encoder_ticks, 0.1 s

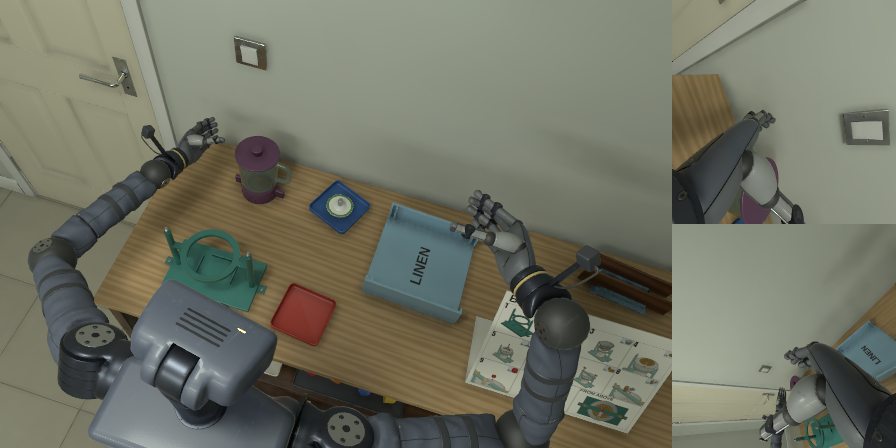R joints 65 67 3 108 -77 81 -68, 437 -308 667, 29 96 3, 88 -26 -39, 96, tips 15 -12 123, 21 106 124, 4 106 125, -13 107 122, -28 104 102. L joints 54 51 -60 74 58 -6 131, 759 309 261, 66 -74 14, -69 -52 51, 96, tips 15 36 106, 21 -129 107, 4 -130 108, -13 -131 104, -30 -123 86. Torso joints 785. Base. Camera -96 -194 1399, 51 9 -85, 31 -95 8
2787,2807,2083,3273,1168,2975,1278,96,15,-12,123,21,106,124,4,106,125,-13,107,122,-28,104,102,2659,2626,1370,2886,2708,1977,3536,96,15,36,106,21,-129,107,4,-130,108,-13,-131,104,-30,-123,86,785,0,0,2048

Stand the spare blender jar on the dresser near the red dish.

2788,2806,2082,3273,1168,2975,1278,96,15,-12,123,21,106,124,4,106,125,-13,107,122,-28,104,102,2716,2606,1229,2821,2725,2068,3492,96,15,37,106,21,-130,107,4,-130,108,-13,-131,104,-31,-125,83,785,0,0,2048
